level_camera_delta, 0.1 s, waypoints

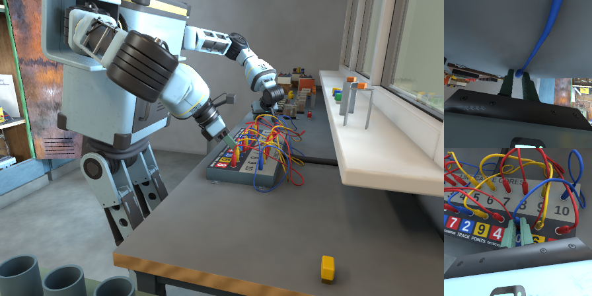R 50 290 856, 65 76 8, 13 0 -99, 11. L 181 332 1482, -21 64 74, -96 -1 -27, 19. Base. Camera 347, 1 32 95, 100 -2 0

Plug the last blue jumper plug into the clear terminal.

R500500500500500500489 L500501499499500500501 B499500500
